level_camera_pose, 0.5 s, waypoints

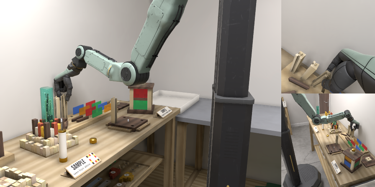R -387 351 1487, 0 100 0, -90 0 44, 9, tips 20 35 149, 21 74 151, 8 52 89, -13 48 79. Base. Camera 467, 0 21 98, 100 -1 0
R403588622500600500410500544009t500500500i500500500m500500500r500500500 B500500500

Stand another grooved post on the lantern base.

R403586622500600500410500544000t501513496i502486495m500499495r500500495
